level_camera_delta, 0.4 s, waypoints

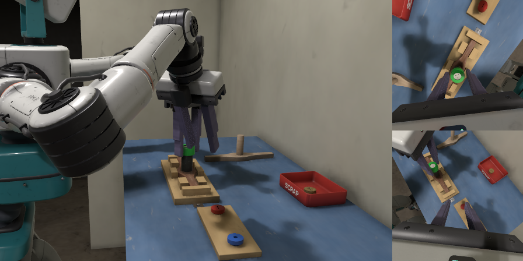R 18 209 773, 21 90 39, 88 0 -48, 45. L -18 282 976, 0 100 0, -66 0 -75, 53. Base. Camera 375, 1 23 97, 100 -2 0

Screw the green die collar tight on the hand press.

R500500500 L500500500500455500500 B500500500
